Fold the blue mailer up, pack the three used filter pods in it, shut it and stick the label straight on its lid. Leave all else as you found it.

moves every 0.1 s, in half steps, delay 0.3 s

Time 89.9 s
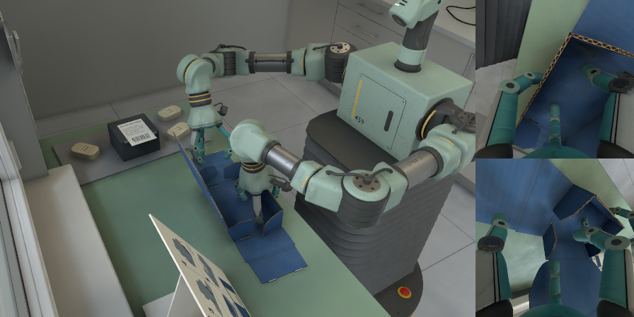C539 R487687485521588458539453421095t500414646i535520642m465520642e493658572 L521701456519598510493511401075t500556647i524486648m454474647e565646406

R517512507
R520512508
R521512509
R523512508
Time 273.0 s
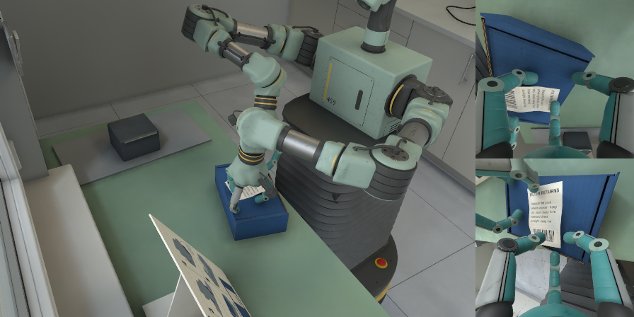C539 R520683475494585448513552584034t500475647i522513647m478512646e476621557 L509688447492599508457504410059t500538639i532481639m467482639e578634415

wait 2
R501500497499500498500
R502502495500500496500
R503502492
R504502491e501502493
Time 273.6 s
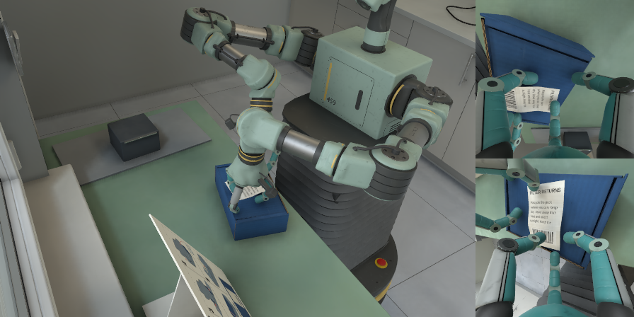C539 R519685475499585447510553584034t500475647i522513647m478512646e475623558 L509688446492599508457504410059t500537639i532481639m467482639e578634415

R507500492499500498500
R507500492
hold
R503500494
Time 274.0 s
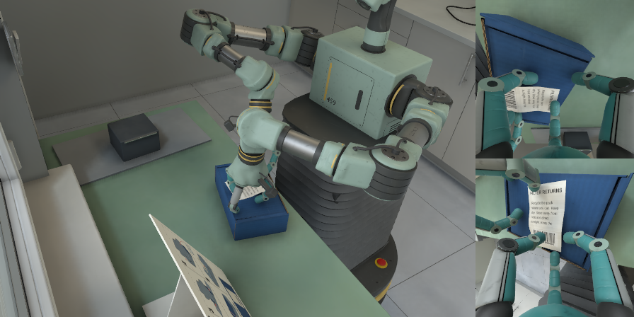C539 R519685474501585447511553584034t500475647i521512647m478512646e475624558 L509688446492599508457504410059t500537639i532481639m467482639e578634415

Ri501501500 Lt500501501
hold
Ri501502500
hold
